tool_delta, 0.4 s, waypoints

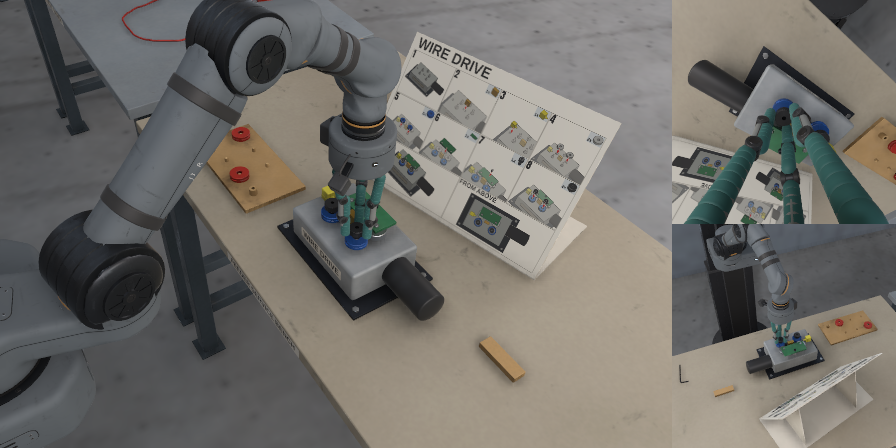R 49 762 776, 0 100 0, -94 0 -34, 26. Base. Camera 877, 1 70 71, 100 -2 0

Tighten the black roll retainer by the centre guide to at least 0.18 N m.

R499500500500501601491 B500499500
